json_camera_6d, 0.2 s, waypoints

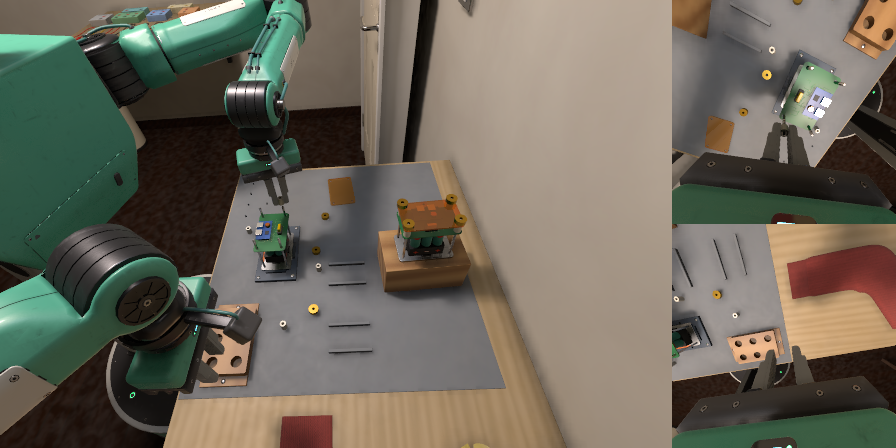R -163 180 414, 7 66 75, 1 75 -66, 24. L -118 -56 669, 7 66 75, -96 24 -12, 11. Base. Camera 592, -7 -66 -75
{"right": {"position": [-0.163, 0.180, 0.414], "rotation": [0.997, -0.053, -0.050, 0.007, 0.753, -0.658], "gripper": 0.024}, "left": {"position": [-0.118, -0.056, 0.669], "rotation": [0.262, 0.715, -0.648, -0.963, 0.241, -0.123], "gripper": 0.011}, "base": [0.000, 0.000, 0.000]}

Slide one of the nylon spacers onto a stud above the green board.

{"right": {"position": [-0.163, 0.180, 0.414], "rotation": [0.997, -0.052, -0.050, 0.007, 0.753, -0.658], "gripper": 0.024}, "left": {"position": [-0.117, -0.051, 0.671], "rotation": [0.263, 0.715, -0.648, -0.963, 0.241, -0.124], "gripper": 0.000}, "base": [0.000, 0.000, 0.000]}
